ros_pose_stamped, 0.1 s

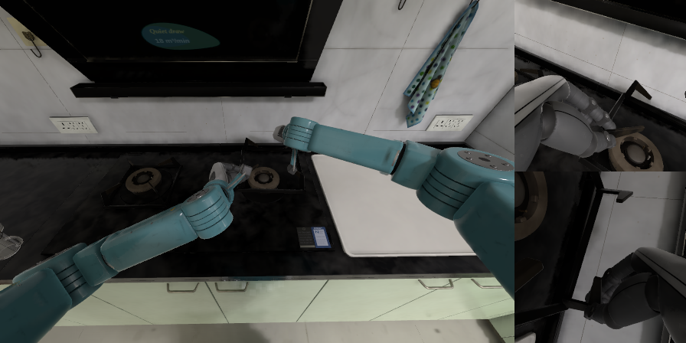R 718 -123 145, 54 -54 -65, 71 71 0, 0, tips 16 39 125, 24 54 126, 7 53 126. L 555 41 145, 58 -58 -57, -71 -71 0, 0, tips 15 -40 125, 24 -54 126, 6 -55 125. Base. Head 0 43. Camera 173 1 517, 73 0 -68, 0 -100 0
right_pose: {position: {x: 0.7181, y: -0.1234, z: 0.1450}, orientation: {x: 0.347, y: 0.839, z: -0.161, w: 0.388}}
right_gripper: {position: 0.0000}
right_thumb: {thumb_x: 0.0155, thumb_y: 0.0391, thumb_z: 0.1248}
right_index: {index_x: 0.0236, index_y: 0.0542, index_z: 0.1256}
right_middle: {middle_x: 0.0072, middle_y: 0.0535, middle_z: 0.1255}
left_pose: {position: {x: 0.5553, y: 0.0410, z: 0.1450}, orientation: {x: 0.819, y: -0.340, z: 0.426, w: 0.176}}
left_gripper: {position: 0.0000}
left_thumb: {thumb_x: 0.0148, thumb_y: -0.0395, thumb_z: 0.1248}
left_index: {index_x: 0.0237, index_y: -0.0535, index_z: 0.1258}
left_middle: {middle_x: 0.0059, middle_y: -0.0549, middle_z: 0.1249}
base: {forward: 0.0000, left: 0.0000, turn_left: 0.000}
head: {pan: 0.001, tilt: 0.751}

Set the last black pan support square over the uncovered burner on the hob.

right_pose: {position: {x: 0.7169, y: -0.1239, z: 0.1464}, orientation: {x: 0.347, y: 0.838, z: -0.161, w: 0.388}}
right_gripper: {position: 0.0003}
right_thumb: {thumb_x: 0.0159, thumb_y: 0.0522, thumb_z: 0.1205}
right_index: {index_x: 0.0226, index_y: 0.0485, index_z: 0.1236}
right_middle: {middle_x: 0.0062, middle_y: 0.0468, middle_z: 0.1227}
left_pose: {position: {x: 0.5544, y: 0.0400, z: 0.1462}, orientation: {x: 0.819, y: -0.341, z: 0.427, w: 0.175}}
left_gripper: {position: 0.0006}
left_thumb: {thumb_x: 0.0176, thumb_y: -0.0529, thumb_z: 0.1204}
left_index: {index_x: 0.0218, index_y: -0.0451, index_z: 0.1227}
left_middle: {middle_x: 0.0063, middle_y: -0.0504, middle_z: 0.1223}
base: {forward: 0.0036, left: 0.0203, turn_left: -0.001}
